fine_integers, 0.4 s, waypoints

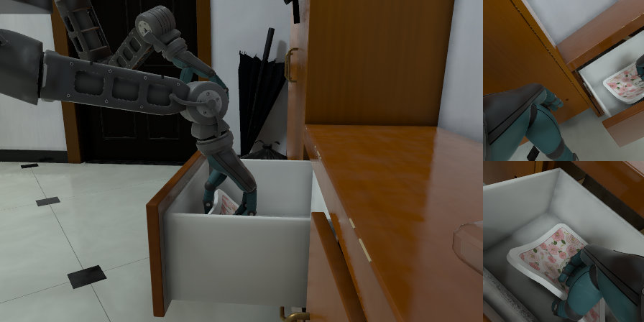R 524 -248 349, -34 4 -94, 94 9 -34, 33, tips 15 22 124, 21 70 125, 4 70 125, -13 70 121. L 459 24 529, 0 0 -100, -100 0 0, 96, tips 15 12 123, 21 -106 124, 4 -106 125, -13 -107 122. Camera 557 -902 625, 1 97 -25, 100 -1 0
52430,-24830,34945,-19228,-20901,2946,3320,1479,2154,12370,2054,6973,12502,391,6976,12473,-1259,6991,12149,45897,2396,52928,22211,-22212,-2,9600,1505,1197,12309,2111,-10565,12424,396,-10618,12530,-1255,-10690,12154

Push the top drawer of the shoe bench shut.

51900,-24710,42004,-21070,-21206,1549,3050,1468,2382,12421,2056,7009,12497,382,7036,12484,-1310,7058,12219,45903,2361,52931,22215,-22212,-2,9600,1505,1197,12309,2111,-10565,12424,396,-10618,12530,-1255,-10690,12154
